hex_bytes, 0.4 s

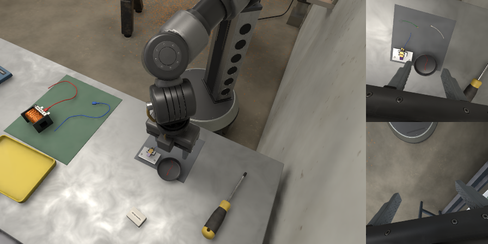R -209 457 910, 0 100 0, 32 0 -95, 110. L 12 554 300, 4 100 7, 90 0 -44, 60. Camera 651, 6 82 57, 100 -7 0

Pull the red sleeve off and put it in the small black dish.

8008008008008008000008397FE7BB800800800748
